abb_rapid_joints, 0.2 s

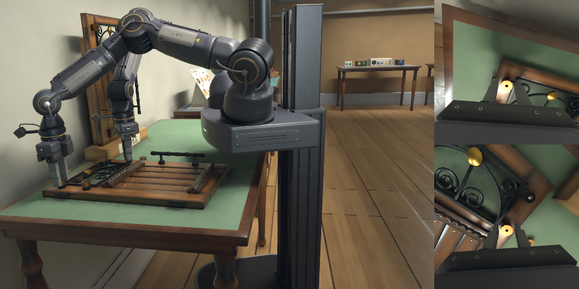R joints 1 63 22 101 -65 45 -128, 440 -54 47, -1 0 -100, 29 -96 0, 34. L joints -28 83 -55 62 44 57 153, 611 137 47, 0 0 -100, -20 -98 0, 34. Torso joints 580. Base. Camera 300 1126 385, -14 -95 -26, -99 16 -4
T_ROB_R: MoveAbsJ [0.8,62.9,22.4,101.1,-65.1,44.5,-128.0], vmax, fine, tool0;
T_ROB_R: g_MoveTo 34.2;
T_ROB_L: MoveAbsJ [-27.6,82.9,-55.2,61.9,44.0,56.6,153.1], vmax, fine, tool0;
T_ROB_L: g_MoveTo 34.4;
Set_torso [579.7];
Set_base [0.0,0.0,0.0];

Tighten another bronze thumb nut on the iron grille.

T_ROB_R: MoveAbsJ [0.9,62.9,22.5,101.1,-65.0,44.6,-128.1], vmax, fine, tool0;
T_ROB_R: g_MoveTo 27.2;
T_ROB_L: MoveAbsJ [-27.6,82.9,-55.2,61.9,43.9,56.7,153.0], vmax, fine, tool0;
T_ROB_L: g_MoveTo 27.4;
